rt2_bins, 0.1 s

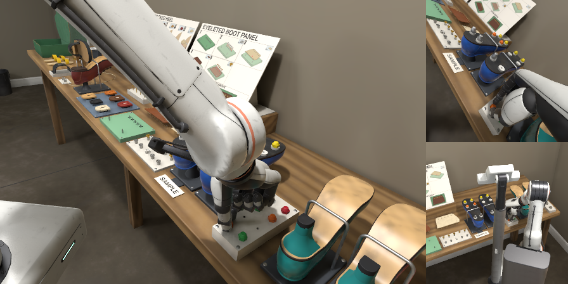R 483 209 41, -1 0 -100, 37 93 -1, 0, tips 22 50 176, 23 81 178, 9 62 105, -14 57 93, -30 56 84. Base. Camera 458 -233 458, -4 88 -48, 100 8 6

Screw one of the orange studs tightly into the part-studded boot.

0 128 128 129 128 128 128 255 128 128 128 128 127 128 128 128 127 128 128 128 128 128 128 128 128 128
